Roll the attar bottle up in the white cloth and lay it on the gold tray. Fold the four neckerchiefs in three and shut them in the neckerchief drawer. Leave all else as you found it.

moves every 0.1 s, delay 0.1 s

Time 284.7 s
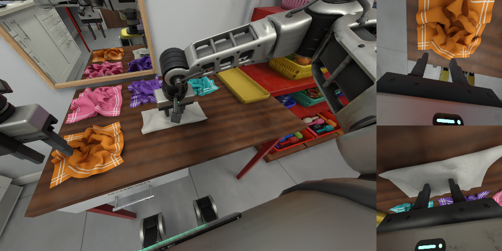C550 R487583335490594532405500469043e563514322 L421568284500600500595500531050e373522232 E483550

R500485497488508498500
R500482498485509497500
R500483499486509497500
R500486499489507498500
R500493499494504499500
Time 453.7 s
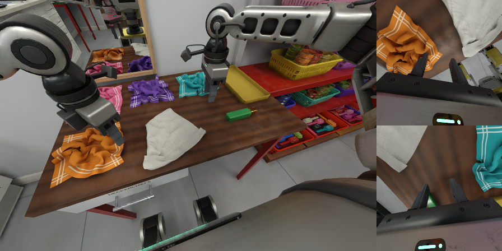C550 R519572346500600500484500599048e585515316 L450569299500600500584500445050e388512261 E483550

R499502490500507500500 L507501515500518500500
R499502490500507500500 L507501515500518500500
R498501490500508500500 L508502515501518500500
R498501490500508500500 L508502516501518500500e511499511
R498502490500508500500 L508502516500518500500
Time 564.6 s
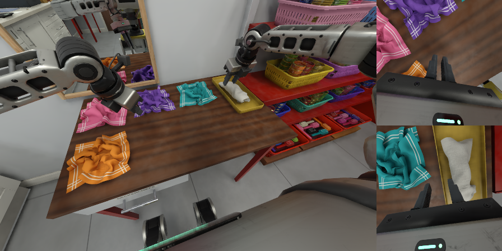C550 R549583386489594533594499534036e596520310 L458576331511593536588508454011e392532269 E483550

R491504502500502501497 L523502525504490494500
R492504502 L523503525504491495497
R492504501499501500497 L522503525503493496500
R492505501499501500500 L521504524502495497500
R491505502500501500497 L521505525502497498500e522500514
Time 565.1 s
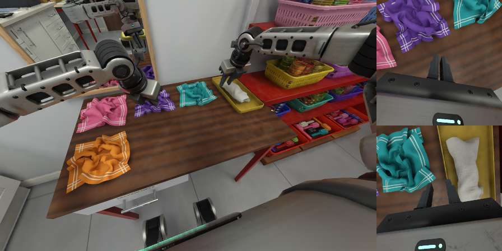C550 R544585387489594532595500532030e593520312 L470577345513589544595501469006e403535278 E483550

R491505502 L521505526501499499500
R490505502500500500497 L522507528
R490507503 L523510530
R489507504500500500497 L524513531
R489507504 L524515532
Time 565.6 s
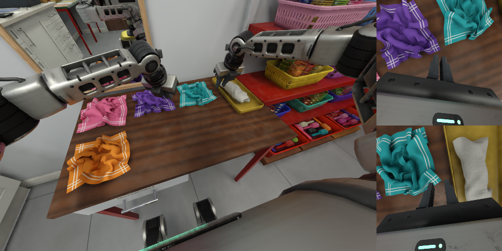C550 R539588389489594532595500531021e589521314 L482582360513588545596500471006e419536286 E483550

R489507504500500500497 L522517531
R490508503 L520517529
R491509502500500500497 L517517524
R493509503 L514517519
R496510502500500500497 L509516512
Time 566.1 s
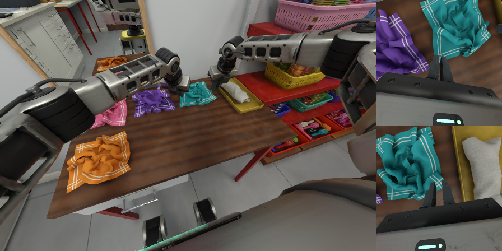C550 R534592390489594532595500531015e583523317 L492591374513589545596500471006e442539291 E483550

R498511501 L504516507
R500513500500500500497 L501516503
R500515500 L500516501
R500517500 L500516500
R500516500 L500515500
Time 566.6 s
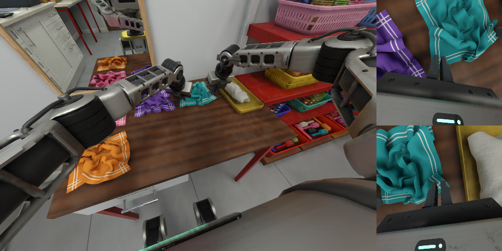C550 R533599391489594532595500531009e581526318 L494599377514588545596500471006e451543290 E483550

R500515500 L500514500
R500512500 L500511500
R500507500501500500503 L500506500
R500502500500500500503
R500502500500500500497
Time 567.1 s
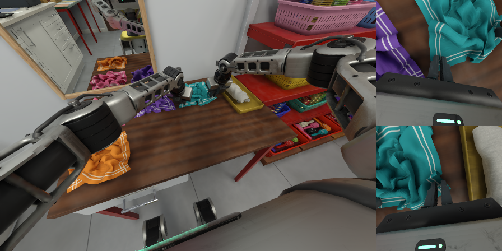C550 R533605391489594533595500531011e580529319 L494605377513588545596500471006e453546289 E483550

R500502500500500500497
hold
hold
R500502499499500500497
R501502498 L501501499
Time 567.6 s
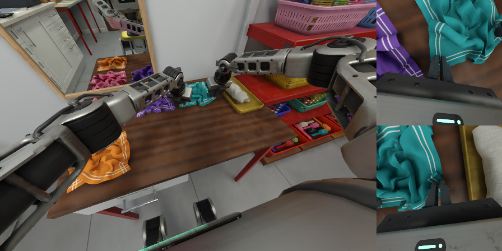C550 R533605391489594533595500531006e580530319 L494604377513588545596500471006e453546289 E483550

R502502494500500500508 L502501495
R504502490 L503501490
R506502487 L504501487e482500500
R506502485 L505501486
R507502483 L505501485
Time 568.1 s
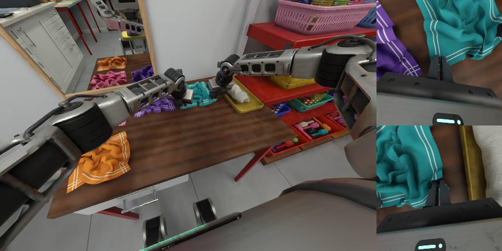C550 R534605387489594533595500531006e584529317 L496605373513588545596500471006e448546289 E483550

R507502483 L505501484
R507502484e512494494 L505501485
R506502485 L505501486
R505502487 L505501488
R504502489 L504501491
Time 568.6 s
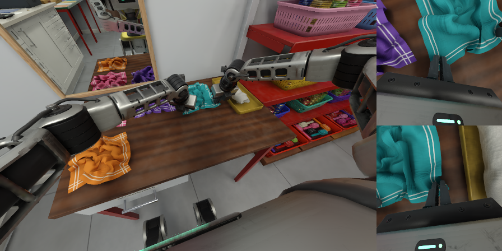C550 R537606378489594533595500531006e591527313 L499606364513588545596500471006e441548289 E483550

L502501495
hold
hold
R505502489 L503501490
R509502478 L507501479
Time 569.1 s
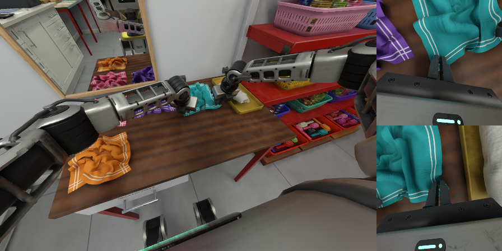C550 R538606375489594533595500531006e594527312 L499606361514588545596500471006e439548289 E483550

R513502469 L511501471
R514502466 L512501468
R514502464 L513501466e491502499
R514502464e523500478 L513502465e493503499
R515502465e521499478 L512502466e496503499
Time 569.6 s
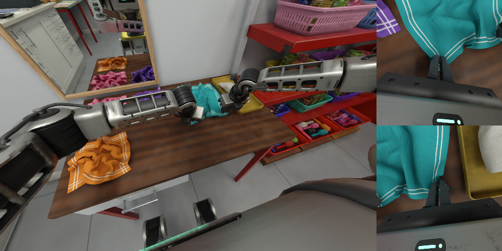C550 R545605358489594533595500531006e606526302 L505605345514588546596500471006e434549288 E483550

R515502467 L512502468e499503499
R516502468 L511502469e500503499
R519502469 L512502468
R523502470 L512502468
R525502471 L513502467
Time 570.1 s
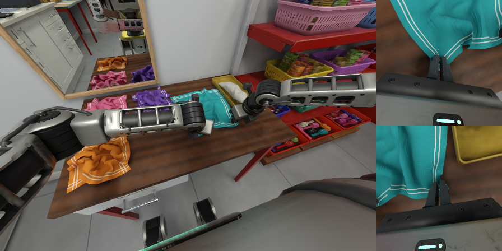C550 R553605343489594533595500531006e615527291 L511605330514588545596500471006e433550287 E483550

R526502472 L513502468
R526502474 L512502470
R524502477 L511502473e508503500
R521502480 L509502477e507503500
R516502486 L507502483e506502500
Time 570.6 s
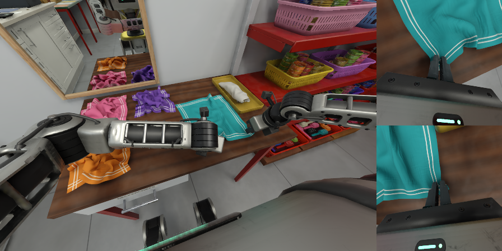C550 R565605330489594533595500531006e624530270 L517605314514588545596500471006e437553287 E483550

R511501491 L504500489
R505492496 L501492495
R500482499 L499482499
R497473502 L497473502
R497472502 L496473502
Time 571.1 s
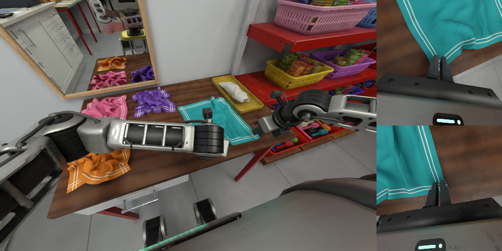C550 R568600327489594533595500531006e626531261 L517600310514588545596500471006e438552287 E483550

R498482501 L497482502
R499493501
L501499501
hold
R498500501 L499499501
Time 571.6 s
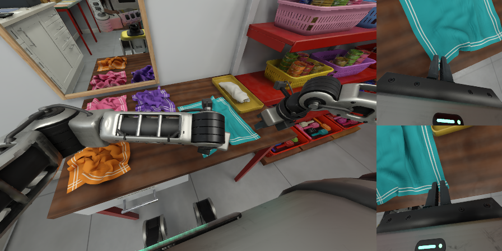C550 R568594327489594533595500531006e626531261 L517594311513588545596500471006e437549288 E483550

R491497504 L489497504499497500500
R483493508 L478494509498495500500
R477489510 L469491512497493500500e476492498
R474487512 L465490513496492500500e474490497
R472485513 L462489514496491500500
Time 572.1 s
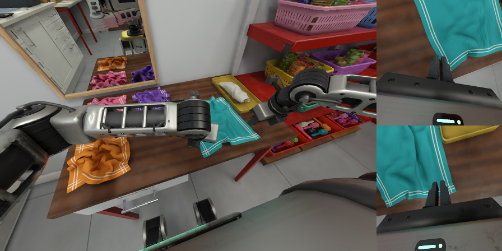C550 R560590331489594533595500531006e624530269 L507590315510590543598499479006e431547288 E483550

R470485514 L460488515496490500500
R468485514 L459488516496490501500
R467486514e479486537 L459488517496490501500
R467487515e476483536 L460489517496491501500
R466488516 L461490517497492501500
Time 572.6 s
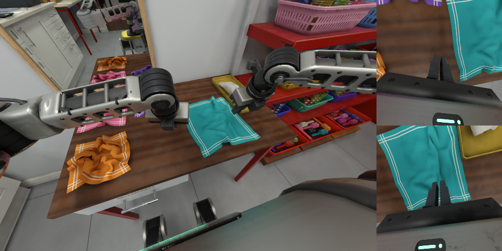C550 R542582339489594533595500531006e613523292 L483584324502593537600499498006e414542283 E483550

R466491516 L464493518498493501500
R467493515 L467495519499495500500
R467497515 L471498519499497500500
R466500516 L474500519
R465504517 L476503519
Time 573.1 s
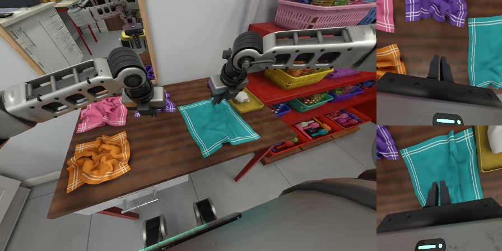C550 R526579347490594532595500531006e601518305 L468581333498594534600499506006e407540280 E483550

R464507518 L476506520
R462510518 L477508521
R461511519 L477510522
R461512519e459502517 L478511522e498500498
R461513519 L480511522e499500499
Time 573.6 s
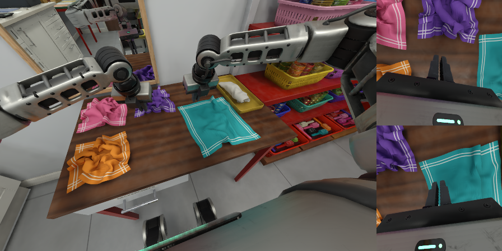C550 R505583357489594532595500531006e582518318 L455585344498594534600500506006e403541277 E483550

R462514519 L481511521e501502500
R464515518 L482512520e502502501
R467513517 L483511519e503504501
R470512515 L485510517e504503502
R474510513 L487508514
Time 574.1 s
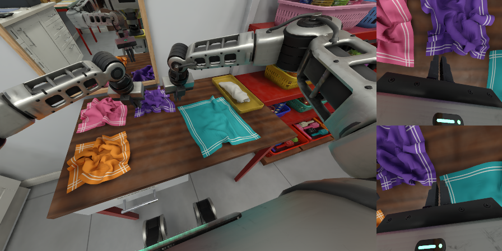C550 R486591366489594532595500531006e560522324 L445591355498594534600500506006e404542277 E483550

R478508511 L488506512
R487504506 L493504507
R495501502
hold
hold
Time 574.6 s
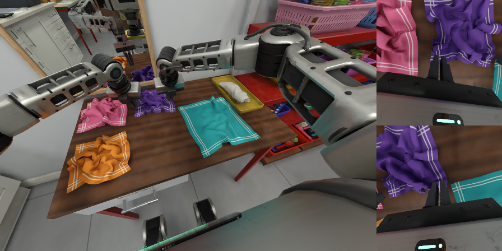C550 R479593370489594533595500531006e549526324 L441594359498594534600500506006e406542278 E483550

R501505499 L500505500
R501510498 L500510500
R501515496 L500514500
R501516496 L499516500
R502516496 L499517500
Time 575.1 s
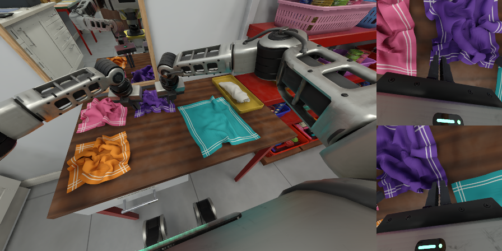C550 R479598369489594533595500531006e549527324 L441598359498594534600500506006e406544278 E483550

R502516496 L500516500
R501514496 L500514500
R500511497 L500511500
R500506498 L499506500
hold
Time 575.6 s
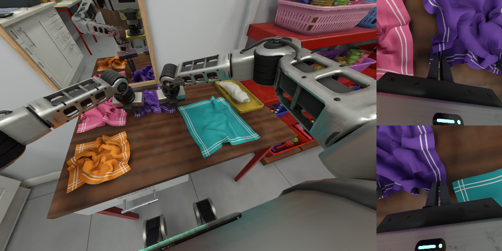C550 R479605367489594533595500531006e549531324 L441605359498594534600500506006e407548278 E483550

hold
hold
R502501495 L502501493
R504501489 L504501486
R505501484 L505501480
R506501482 L506501479
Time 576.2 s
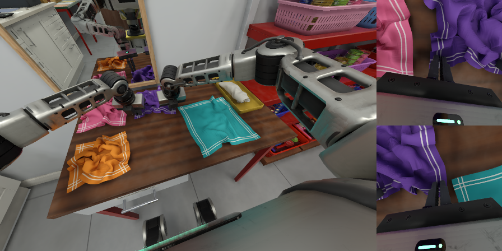C550 R480605365489594533595500531006e551531324 L442605356498594534600500506006e405548276 E483550

R506501481 L506501477
R507501480 L507501476e487498490
R507501478 L508501474e488499490
R508501476 L508501473
R509501474e509494500 L509501470
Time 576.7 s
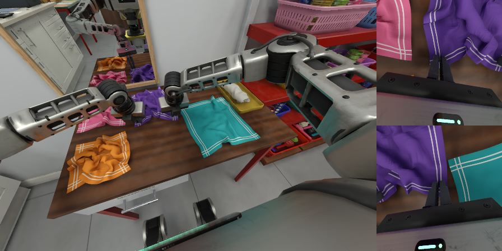C550 R483605354489594533595500531006e556529324 L445605344498594535600500506006e399549271 E483550

R510501472 L509502468
R510501470 L510502467
R511501470 L510502467
R511501470 L511502467
R511501470 L511502467e494501492
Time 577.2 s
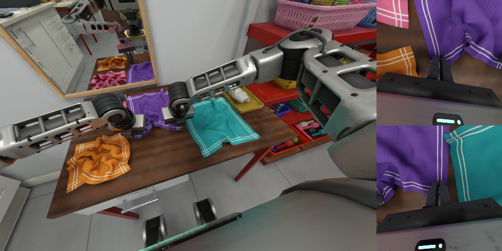C550 R489605339489594533595500531006e562527324 L450605328498594535600500506006e393551265 E483550

R510501470 L509502467
R511502470 L509502468
R512501470 L510502467
R513501468e503502499 L510502466
R513502468e502500500 L510502466
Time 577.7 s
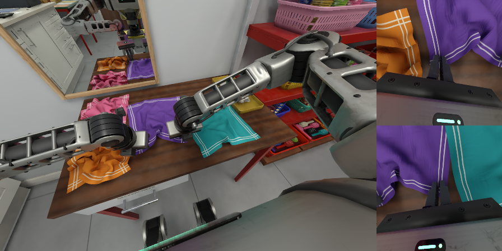C550 R494605323489594533595500531006e566528323 L455605310498594535600500506006e391553261 E483550

R513502468 L510502467
R513501471 L509502470
R512501476 L507502474
R509502483 L504502481
R506500490 L501500488
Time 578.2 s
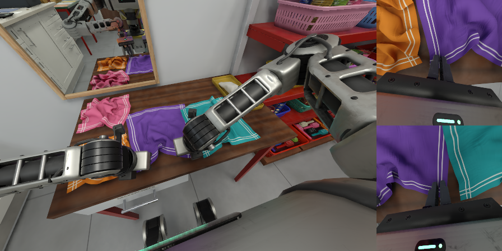C550 R501605308489594533595500531006e567530323 L460605294498594535600500506006e391556258 E483550

R504491496 L499491495e498493502
R502481501 L497481500
R501473504 L496473502
R501472504e508480498 L496473502
R500482502e504486499 L498482501
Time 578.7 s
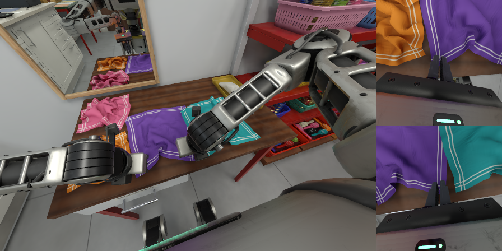C550 R503597306489594533595500531006e570524322 L459597291498594534600500506006e389551259 E483550

R500494501e502494500
Re500499500
hold
hold
B499500500
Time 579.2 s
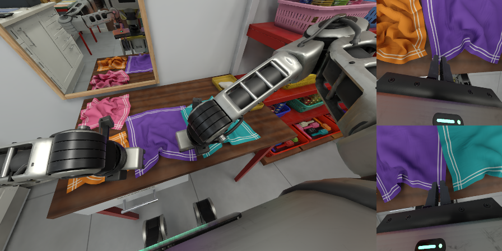C550 R503593306489594533595500531006e570522322 L458593291498594534600500506006e389550260 E483550

B493500500
B481500500
B467500500
B455500500
B446500500
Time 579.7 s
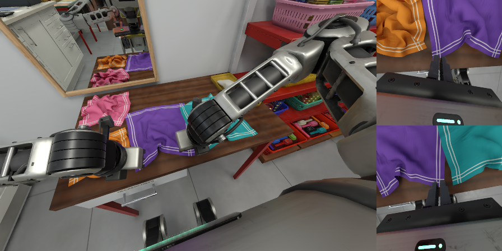C550 R503594306489594532595500531006e570522322 L458594291498594534600500506006e389550259 E483550

L500500500 B440500500
B437500499
B437500499
B440500500
B447500500
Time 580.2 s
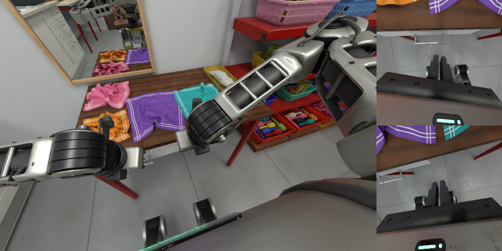C550 R503593306489594533595500531006e570522322 L458594292498594534600500506006e389550260 E483550

B457500500
B469500500
B482500500
hold
hold
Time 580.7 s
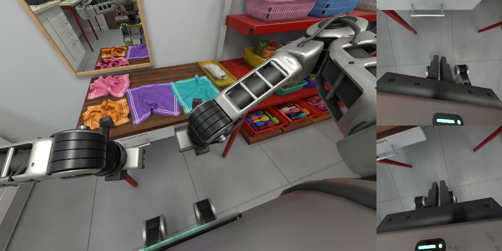C550 R503593307489594533595500531006e570522322 L458593292498594534600500506006e389550260 E483550

hold
hold
hold
E501500
E514500
E541500
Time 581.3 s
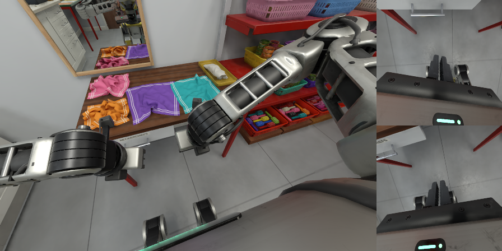C550 R503593306489594533595500531006e570522322 L458594292498594534600500506006e389550260 E483550

E571499
E589499
E585499
E559500
hold
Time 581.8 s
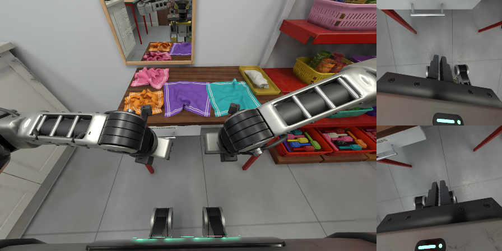C550 R528594301501594534600500498006e596522294 L480594302509594533596500473006e404550294 E502550

hold
hold
hold
hold
hold
L499502502502504502504
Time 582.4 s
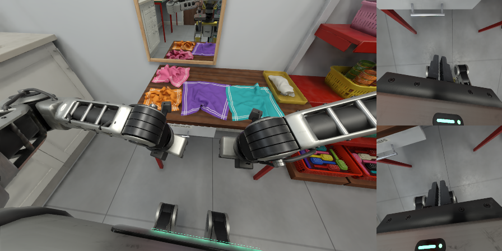C550 R535594298504594534599500488006e602522283 L488594303513594532593500463006e412550304 E508550

L498504505504508504508
L497504506506510505500
L497504506506510505505
L497505507506511506500
L496506508507512507505
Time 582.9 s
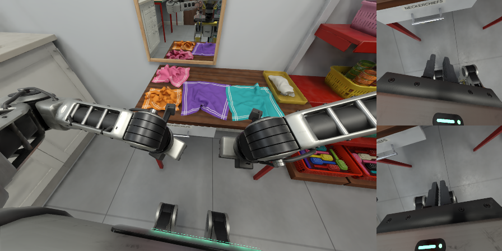C550 R535594298504594534599500488006e602522283 L487596306511592538584512448019e411549304 E508550

L496506508507513508500
L496506507507513508505
L497506508507514509500
L496507509507514509503
L496507509507514509500
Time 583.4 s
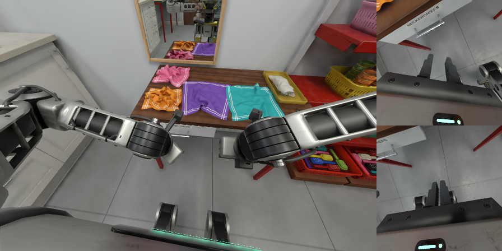C550 R535594298504594534599500488006e602522283 L485599310508588547568530433032e411548305 E508550

L497507509507513509500
L498508510507513509500
L498509511506513509500e501493503
L498509511506513508500
L499510512506513508503
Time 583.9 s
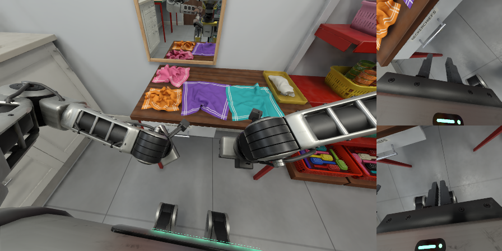C550 R535594298504594534599500488006e602522283 L483604316507582557541550423032e412545306 E508550

L498513515507512509500
L499515517507513509500
L500516518507513510500
L500516519507513510500
L500516519506512510500
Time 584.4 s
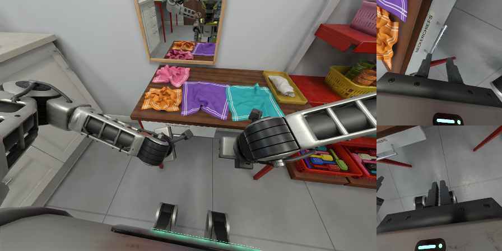C550 R535594298504594534599500488006e602522283 L483611324507576564515563424035e413545306 E508550

L500516518506511509500
L501514515505510508500
L500511512504508507500
L500506507503504504500
L500502503e503498502
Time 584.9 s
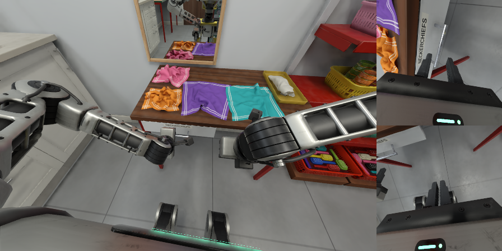C550 R535594298504594534599500488006e602522283 L483618333508571570492571430035e416546307 E508550

hold
hold
L500504504
L501508508
L502512512
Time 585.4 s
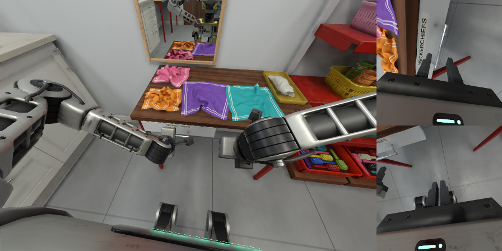C550 R535594298504594534599500488006e602522283 L483619334508570571492571430035e417546308 E508550

L502513513
L502513514
L502512514
L501511512
L501509510
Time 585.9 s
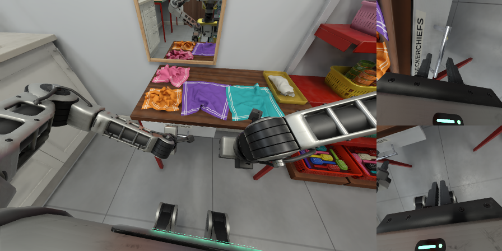C550 R535594298504594534599500488006e602522283 L484626341508571570492571430035e419548308 E508550

L501505506
hold
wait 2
L499500500500500500493
hold
L500500500500500500493
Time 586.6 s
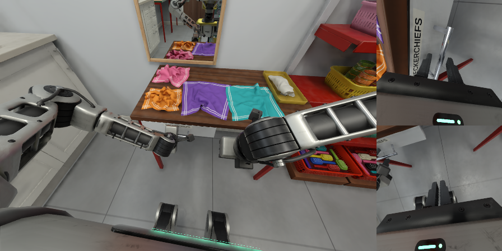C550 R535594298504594534599500488006e602522283 L484628343508570570492571430028e420549308 E508550

hold
L500500500500500500493
hold
L500500500500500500495
hold
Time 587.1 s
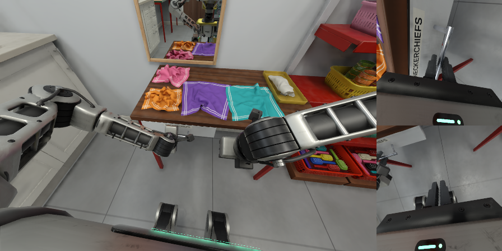C550 R535594298504594534599500488006e602522283 L484628343508571570492571430009e420550308 E508550

L500499501500500500497
hold
L500499501500500500497
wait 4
L500499497
L499499492
L499499486499500500500e499499500
L498499480
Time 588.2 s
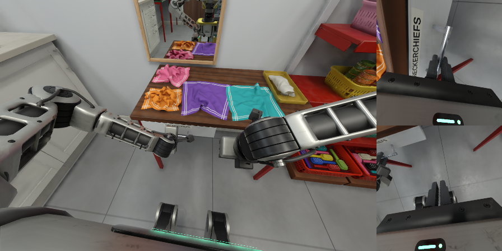C550 R535594297504594534599500488006e602522283 L484628342508570571491571430010e419550308 E508550

L498499476498500500500
L498499475497500500500
L497499472495500500500
L497499469494500501500
L496499465492500501500e497499499
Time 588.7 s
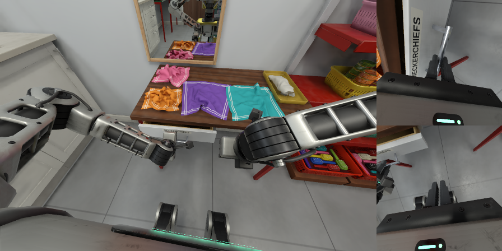C550 R535594298504594534599500488006e602522283 L483628333508573568491568427010e418550307 E508550

L496499463491500501500e497499499
L496499462490500501500e496500498
L496499461489500501500e496502497
L496499460489500501500e497501498
L496499461489500501500e498501499
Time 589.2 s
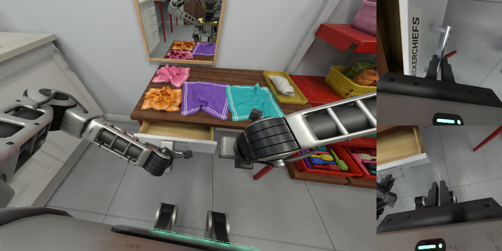C550 R535594298504594534599500488006e602522283 L481628318506582557490557418010e417550306 E508550

L497499462489500500500e498501499
L497499465489500500500
L497500468491500500500
L498500473492500500500
L499499480
